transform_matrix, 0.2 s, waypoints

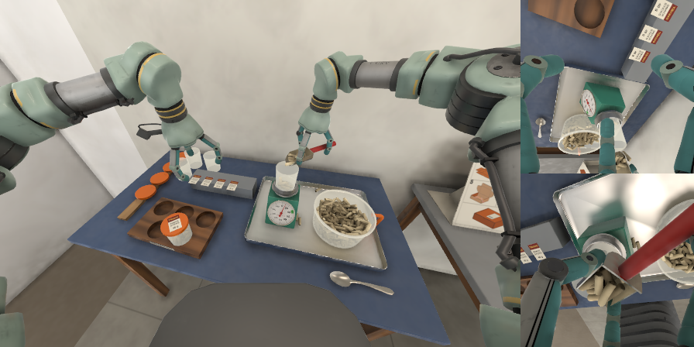R 622 -152 1044, 11 10 -99, -86 -48 -15, 88, tips 0 -11 147, 67 40 145, -53 42 145. L 514 180 1069, 16 -7 -98, 80 60 9, 96, tips 0 56 146, 48 -28 146, -49 -28 146. Base. Head 0 40. Camera 112 0 1368, 76 0 -65, 0 -100 0
right matrix: 0.490 -0.864 0.113 0.622 -0.871 -0.481 0.102 -0.152 -0.034 -0.148 -0.988 1.044; gripper: 0.088; thumb: 0.000 -0.011 0.147; index: 0.067 0.040 0.145; middle: -0.053 0.042 0.145
left matrix: -0.585 0.796 0.159 0.514 0.797 0.599 -0.069 0.180 -0.150 0.086 -0.985 1.069; gripper: 0.096; thumb: 0.000 0.056 0.146; index: 0.048 -0.028 0.146; middle: -0.049 -0.028 0.146
base: 0.000 0.000 0.000
head: 0.000 0.699

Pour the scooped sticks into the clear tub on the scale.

right matrix: 0.474 -0.850 0.231 0.619 -0.827 -0.520 -0.215 -0.144 0.303 -0.090 -0.949 1.059; gripper: 0.074; thumb: 0.000 0.012 0.133; index: 0.066 0.031 0.146; middle: -0.048 0.021 0.147
left matrix: -0.585 0.796 0.159 0.513 0.797 0.600 -0.070 0.181 -0.151 0.086 -0.985 1.069; gripper: 0.097; thumb: 0.000 0.057 0.146
head: 0.001 0.699
